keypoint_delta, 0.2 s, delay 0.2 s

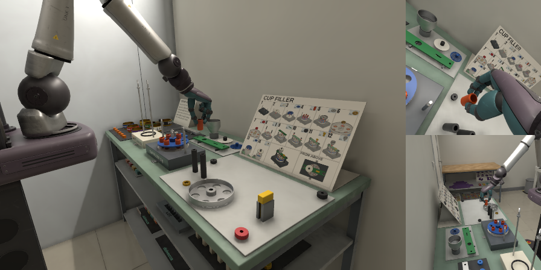R -21 184 844, 0 100 0, 85 0 52, 16, tips 15 31 125, 24 62 125, 7 62 126, -10 42 56, -22 42 51. Base. Camera 382, -1 28 96, 100 5 0

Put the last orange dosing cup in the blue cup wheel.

R442522601513500506487501492t501514496i499494498m500492497r500500500l501499501
